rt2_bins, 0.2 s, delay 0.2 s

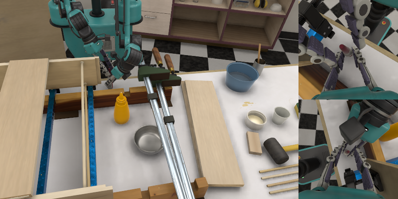R 433 27 123, 22 43 -87, 89 -45 0, 42. L 437 31 46, -39 -38 -83, -70 71 0, 26. Camera 1443 -19 892, -70 18 -69, 19 98 6

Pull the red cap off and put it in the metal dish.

0 128 128 128 128 128 128 251 128 128 128 128 128 128 215
